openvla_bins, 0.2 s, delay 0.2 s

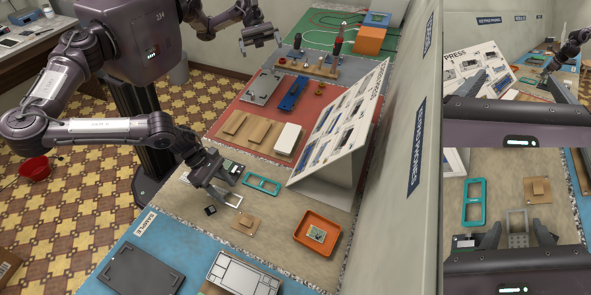R 14 131 804, 60 73 32, -48 66 -58, 56. L 136 -336 915, 6 77 -63, -97 20 15, 110. Base. Camera 712, -6 -68 -73

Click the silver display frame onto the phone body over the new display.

128 134 135 128 128 128 130 128 128 128 128 128 128 255 128 128 128
